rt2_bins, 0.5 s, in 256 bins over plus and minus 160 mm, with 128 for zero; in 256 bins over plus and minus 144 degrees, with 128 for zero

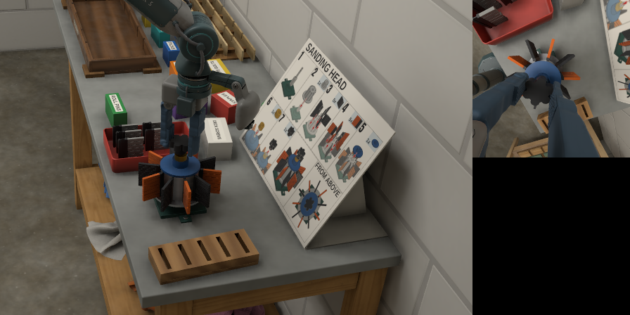R 668 -57 147, 0 1 -100, 78 -62 0, 41. Camera 291 -1296 993, 30 78 -55, 95 -31 8

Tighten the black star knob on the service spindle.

0 118 122 128 128 128 93 166
